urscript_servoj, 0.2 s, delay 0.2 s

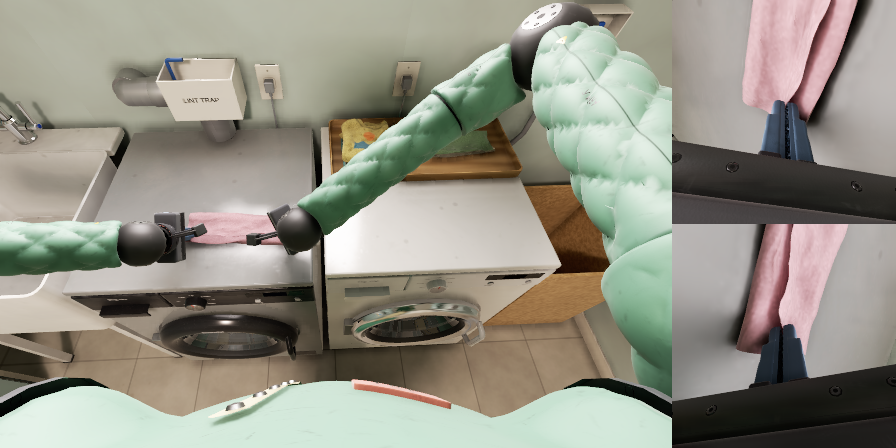R joints 87 11 -128 118 -159 60 15, 576 148 29, 50 35 -79, 66 44 61, 2. L joints 74 74 -119 130 10 -54 2, 566 380 28, 61 0 -79, -79 -1 -61, 2. Torso joints 826. Base. Head 0 56. Camera 134 6 722, 55 0 -83, 0 -100 0
servoj([1.5192, 0.1983, -2.2385, 2.0597, -2.7666, 1.0399, 0.2586]) # right
rq_move(251) # right
servoj([1.2880, 1.2987, -2.0771, 2.2767, 0.1661, -0.9414, 0.0376]) # left
rq_move(252) # left
set_torso([0.826])
set_base([0.000, 0.000, 0.0000])
set_head([0.0012, 0.9769])

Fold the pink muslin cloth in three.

servoj([1.5144, 0.1976, -2.2378, 2.0698, -2.7720, 1.0530, 0.2622]) # right
rq_move(255) # right
servoj([1.2825, 1.3025, -2.0772, 2.2827, 0.1568, -0.9445, 0.0417]) # left
rq_move(255) # left
set_base([0.000, 0.000, 0.0001])
